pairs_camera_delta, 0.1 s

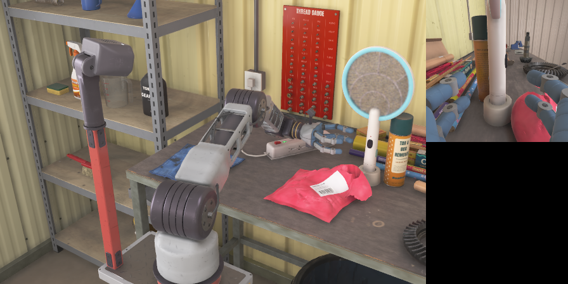R 437 -4 1735, 82 22 -52, -57 37 -74, 77, tips 18 -47 146, 18 47 146, -18 47 146, -18 -47 147. Base. Camera 892, -3 -90 -44

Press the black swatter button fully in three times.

position x=-17 y=-4 z=+11 rotation rx=+0.0 ry=+0.1 rz=+0.0 grip=+1 thumb thumb_x=+0 thumb_y=+0 thumb_z=+0 index index_x=+0 index_y=+1 index_z=+0 middle middle_x=+0 middle_y=+1 middle_z=+0 ring ring_x=+0 ring_y=-1 ring_z=+0 | base forward=+0 left=+0 turn_left=+0.0
